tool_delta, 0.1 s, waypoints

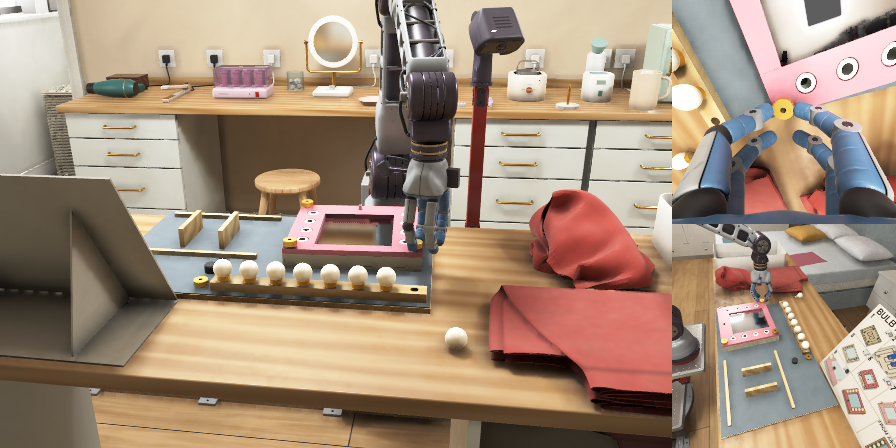R 148 444 1029, 0 100 0, 40 0 92, 21, tips 18 -19 147, 18 18 147, -18 18 147, -18 -17 147. Base. Camera 1314, -1 37 93, 100 2 0

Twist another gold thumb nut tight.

R504488501500500573483t500512495i500484493m500485494r500515494 B500500500
